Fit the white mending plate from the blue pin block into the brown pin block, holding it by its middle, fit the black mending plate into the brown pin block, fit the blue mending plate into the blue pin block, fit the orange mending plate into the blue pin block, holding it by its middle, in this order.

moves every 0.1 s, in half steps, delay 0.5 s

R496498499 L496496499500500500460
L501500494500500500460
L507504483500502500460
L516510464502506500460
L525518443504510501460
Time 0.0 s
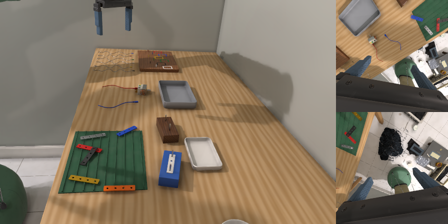C530 R384562395500600500434500425110e287525317 L458560485500600500434500425110e427523606

L537526423504518501460
L542532416506522501480e546480400
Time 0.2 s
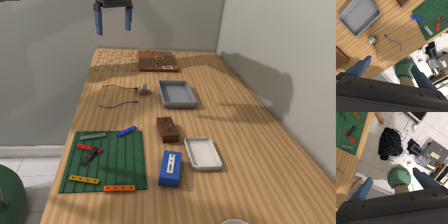C530 R384562395500600500434500425110e287525317 L458560485500600500434500425110e427523606

L545532410506526501500e546480390
L545532410506526501500e543484385
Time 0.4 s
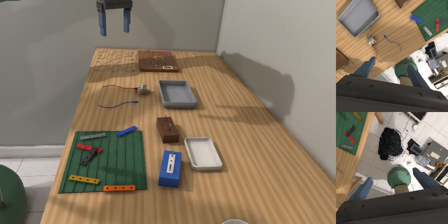C530 R384562395500600500434500425110e287525317 L460561483500600500433500426076e428523604

L545532410506526501500
L545532410506528501500
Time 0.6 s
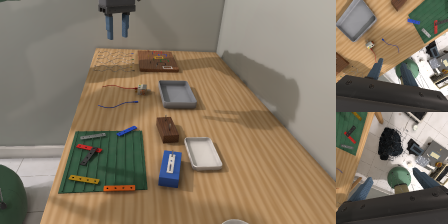C530 R384562395500600500434500425110e287525317 L464564474499600502428501430029e433521594

L547532408508528501500
L547532408508528501500e527504371
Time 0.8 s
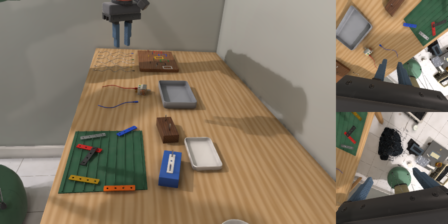C530 R384562395500600500434500425110e287525317 L470568465498600505422502437028e438519584

L547530410506526501500e520504374
L547530412506526501500e517512369
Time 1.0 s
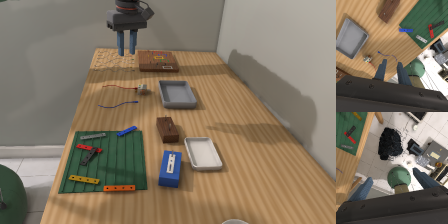C530 R384562395500600500434500425110e287525317 L475572455498600507417502444028e441517574

L547532410506526501500e512518364
L545532408506528501500e504518363
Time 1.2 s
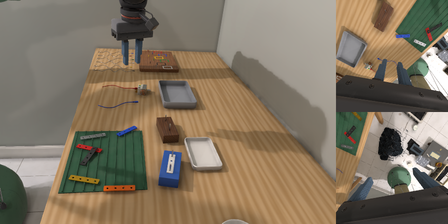C530 R384562395500600500434500425110e287525317 L480576446498599510412503453028e445518562

L547532408506528501500e499526356
L547532410506526501500e491526357
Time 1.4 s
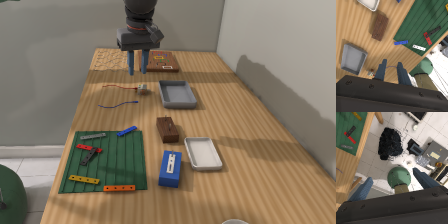C530 R384562395500600500434500425110e287525317 L484579439497599513408503460028e446518556

L547536412506526501500
L544538414506528499500
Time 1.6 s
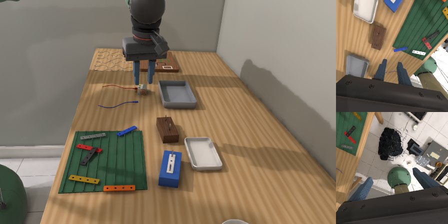C530 R384562395500600500434500425110e287524317 L489582429498599515405503469028e448518544

L542548418506528499500
L538554425506524501500
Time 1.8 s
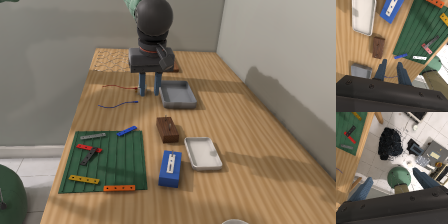C530 R384562395500600500434500425110e287525317 L494586420498598518402502478028e448519532

L531556444506518501500
L520554463504514499500e460552396
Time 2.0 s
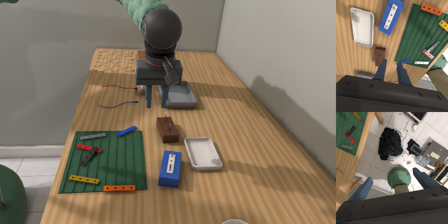C530 R384562395500600500434500425110e287525317 L500590410499598520401501487028e448521518

L509542483500508498500
L503526494498504498500
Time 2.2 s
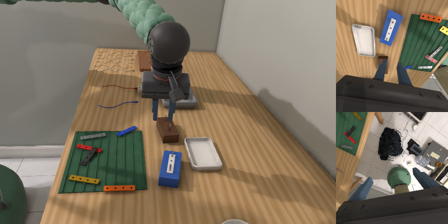C530 R384562395500600500434500425110e287524317 L506596399501597523400501500028e445526499

L500514502
R498496502
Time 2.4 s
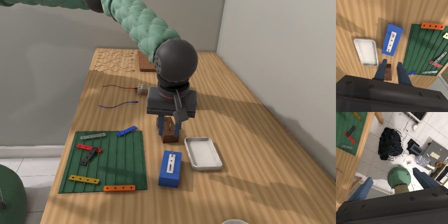C530 R384562395500600500434500425110e287524317 L509601394501597525400499505028e443529493

hold
L496496499
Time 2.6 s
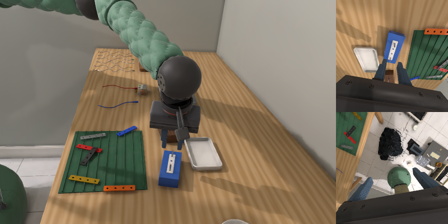C530 R384562395500600500434500425110e287524317 L511607391502597526400499510028e441533484

hold
L496504501
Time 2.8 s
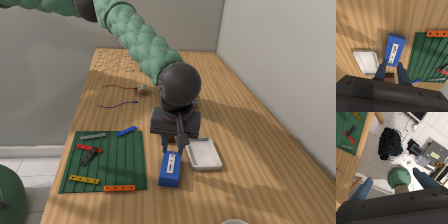C530 R384562395500600500434500425110e287524317 L511610390503597525401500511028e440535482

L497514504
L497524504
